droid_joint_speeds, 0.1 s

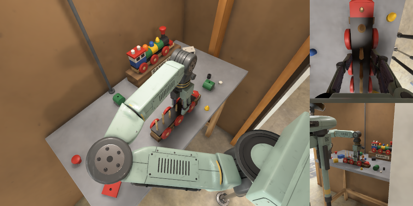R joints -49 106 75 131 68 90 6, 548 -115 67, 0 1 -100, -100 -1 0, 49. Torso joints 612. Base. Camera 303 227 667, 46 -38 -81, -72 -69 -9

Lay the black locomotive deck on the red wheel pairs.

[0.00, 0.00, 0.00, 0.00, 0.00, 0.00, 0.00, 0.68, 0.000, 0.000, 0.000, 0.00]
